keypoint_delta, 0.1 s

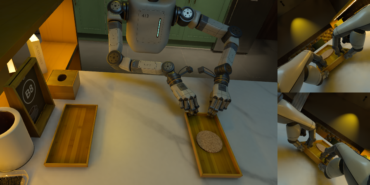R 281 601 581, 29 84 -45, 30 -53 -79, 0, tips 19 41 122, 26 60 125, 5 52 124, -10 41 58, -21 40 53. L 370 601 585, -20 86 -47, 19 50 84, 0, tips 18 -42 122, 25 -60 125, 8 -55 125, -10 -41 57, -21 -40 52. Camera 628, 6 65 75, 100 -9 0

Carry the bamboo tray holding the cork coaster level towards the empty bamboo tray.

R501485502502496493499500501t501531483i494480491m500484490r500500500l500501499 L499485503499496490501499498t502469482i496518492m497518489r499499499l500500500
